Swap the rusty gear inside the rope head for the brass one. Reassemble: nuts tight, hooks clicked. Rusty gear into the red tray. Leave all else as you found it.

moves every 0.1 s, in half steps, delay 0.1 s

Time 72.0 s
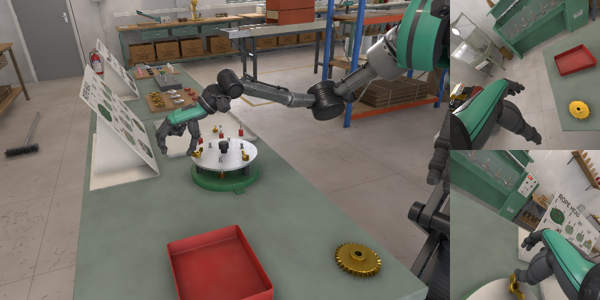C527 R465593433474597498404474493050t515514625i524579626m507579626r490540566l479539559e572578474 L571552334500600501577499563096t515512623i521394624m504394625r487393622l472396602e653519293

R539498484
R543500499e528508521
R539498518
R531500531
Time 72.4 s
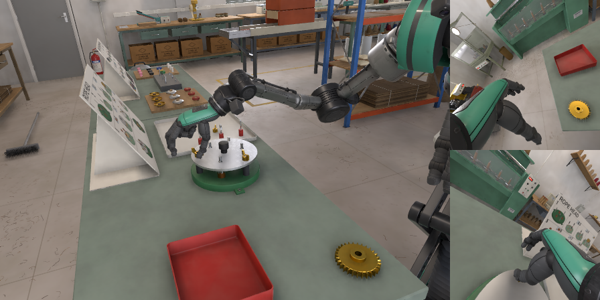C527 R473593432474596498404474493050t515514625i524579626m507579626r490540566l479539559e578581477 L571552334500600501577499563096t515512623i521394624m504394625r487393622l472396602e653519293

R515500540
R497500540
R486500533
R482500521
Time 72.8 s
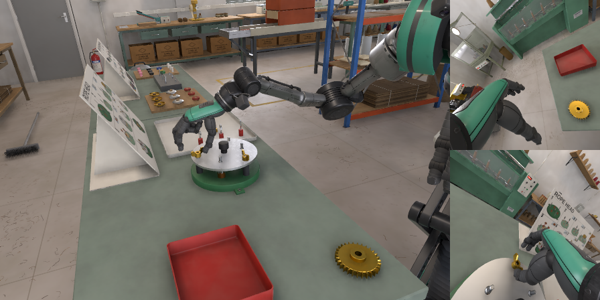C527 R474593439474597498404474493050t515514625i524579626m507579626r490540566l479539559e581581480 L572552334500600501577499563096t515512623i521394624m504394625r487393622l472396602e653519293

R487500509
R493500504
hold
hold
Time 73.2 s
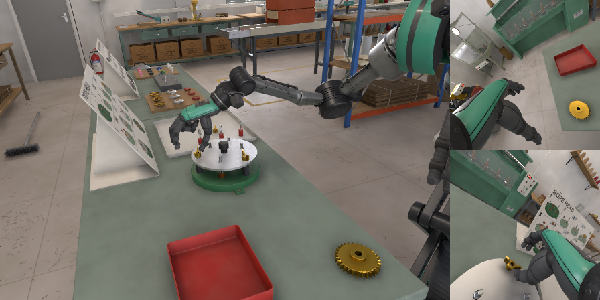C527 R472593441474597498404474493050t515514625i524579626m507579626r490540566l479539559e580580480 L571552334500600501577499563096t515512623i521394624m504394625r487393622l472396602e653519293

R512504493501502490500t500501500i500498500m500498500
R522510486501502481500t500505500i500494500m500494500
R524510478503504476500
R519508476502504474500t500505500i500493500m500494500
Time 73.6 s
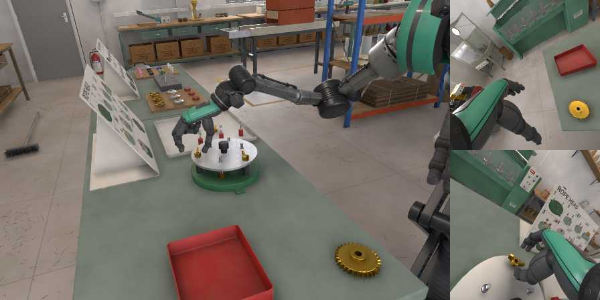C527 R475594439482598499402482493044t515517625i524575626m507575626r490540566l479539559e579579480 L571552334500600501577499563096t515512623i521394624m504394625r487393622l472396602e653519293

R510506485502504474500t500505500i500494500m500494500
R506506494501502477500t500505500
R503502501501502486500t500505500
Rt500503499i500498499m500498499
